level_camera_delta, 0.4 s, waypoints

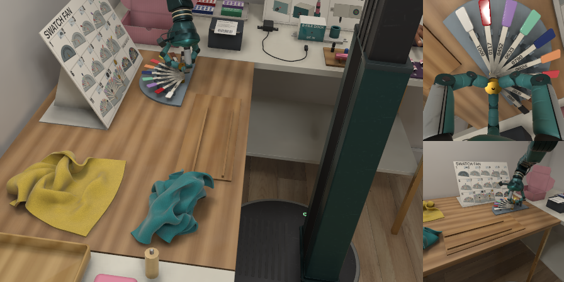R -44 713 1319, 0 100 1, -33 -1 95, 21, tips 0 -19 135, 16 9 135, -16 9 135. Base. Camera 766, 4 60 80, 100 -7 0

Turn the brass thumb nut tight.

R500499500499587500485t500511493i485491488m516491488 B500500500
